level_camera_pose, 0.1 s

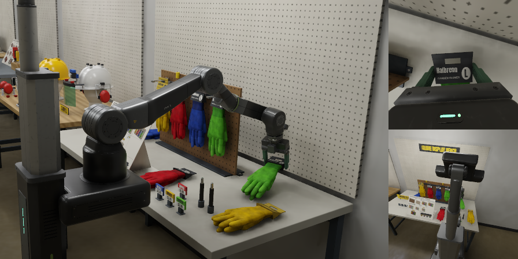R 384 626 1859, 15 97 20, 83 -1 -56, 86. Base. Camera 718, 1 25 97, 100 -4 0
R596657715515597520583499444086 B500500500

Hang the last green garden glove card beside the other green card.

R594647712513598516583499444084
